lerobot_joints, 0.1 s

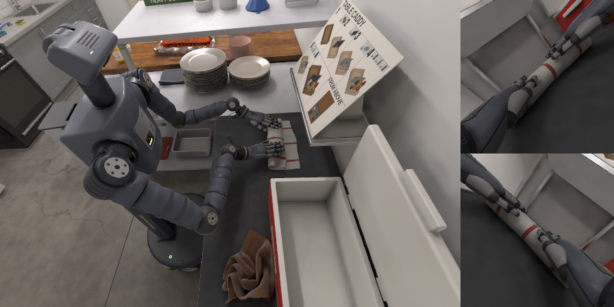R joints 42 15 -76 93 -13 -65 75, 566 45 -2, 39 8 -91, 90 17 40, 32, tips 55 104 75, 25 147 93, 5 153 101, -18 145 97, -39 123 85. L joints 11 18 -1 92 52 -51 -39, 596 218 -8, 35 -21 -91, -78 48 -41, 35, tips 56 -104 74, 26 -150 88, 4 -157 97, -18 -146 95, -40 -123 85. Torso joints 760. Base. Camera 407 -580 848, 0 62 -78, 99 -11 -9
{"right_j1.pos": 42.1, "right_j2.pos": 15.2, "right_j3.pos": -76.1, "right_j4.pos": 93.0, "right_j5.pos": -12.7, "right_j6.pos": -65.1, "right_j7.pos": 74.7, "right_grip.pos": 33, "right_thumb_x.pos": 55.1, "right_thumb_y.pos": 103.7, "right_thumb_z.pos": 74.5, "right_index_x.pos": 24.8, "right_index_y.pos": 147.0, "right_index_z.pos": 92.5, "right_middle_x.pos": 4.6, "right_middle_y.pos": 153.5, "right_middle_z.pos": 101.3, "right_ring_x.pos": -17.8, "right_ring_y.pos": 145.2, "right_ring_z.pos": 97.2, "right_little_x.pos": -39.5, "right_little_y.pos": 123.1, "right_little_z.pos": 85.3, "left_j1.pos": 11.3, "left_j2.pos": 17.6, "left_j3.pos": -0.9, "left_j4.pos": 91.9, "left_j5.pos": 52.2, "left_j6.pos": -50.9, "left_j7.pos": -39.0, "left_grip.pos": 36, "left_thumb_x.pos": 55.9, "left_thumb_y.pos": -103.6, "left_thumb_z.pos": 74.0, "left_index_x.pos": 25.9, "left_index_y.pos": -150.0, "left_index_z.pos": 88.1, "left_middle_x.pos": 4.1, "left_middle_y.pos": -157.1, "left_middle_z.pos": 97.0, "left_ring_x.pos": -17.9, "left_ring_y.pos": -146.4, "left_ring_z.pos": 95.3, "left_little_x.pos": -40.1, "left_little_y.pos": -122.8, "left_little_z.pos": 85.4, "t1.pos": 760.0, "forward.pos": 0.0, "left.pos": 0.0, "turn_left.pos": 0.0}

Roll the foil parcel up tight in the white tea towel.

{"right_j1.pos": 43.0, "right_j2.pos": 14.5, "right_j3.pos": -75.7, "right_j4.pos": 89.6, "right_j5.pos": -10.0, "right_j6.pos": -63.1, "right_j7.pos": 73.3, "right_grip.pos": 29, "right_thumb_x.pos": 55.1, "right_thumb_y.pos": 103.6, "right_thumb_z.pos": 74.6, "right_index_x.pos": 27.9, "right_index_y.pos": 142.5, "right_index_z.pos": 97.1, "right_middle_x.pos": 4.6, "right_middle_y.pos": 153.3, "right_middle_z.pos": 101.5, "right_ring_x.pos": -17.9, "right_ring_y.pos": 144.5, "right_ring_z.pos": 97.8, "right_little_x.pos": -39.5, "right_little_y.pos": 123.3, "right_little_z.pos": 85.5, "left_j1.pos": 14.2, "left_j2.pos": 17.1, "left_j3.pos": -2.4, "left_j4.pos": 88.1, "left_j5.pos": 50.2, "left_j6.pos": -51.8, "left_j7.pos": -38.2, "left_grip.pos": 20, "left_thumb_x.pos": 55.9, "left_thumb_y.pos": -103.6, "left_thumb_z.pos": 73.9, "left_index_x.pos": 26.9, "left_index_y.pos": -139.0, "left_index_z.pos": 102.1, "left_middle_x.pos": 4.1, "left_middle_y.pos": -151.1, "left_middle_z.pos": 105.0, "left_ring_x.pos": -17.9, "left_ring_y.pos": -144.4, "left_ring_z.pos": 98.3, "left_little_x.pos": -40.2, "left_little_y.pos": -122.9, "left_little_z.pos": 85.3, "t1.pos": 759.0, "forward.pos": 0.0, "left.pos": 0.0, "turn_left.pos": 0.0}
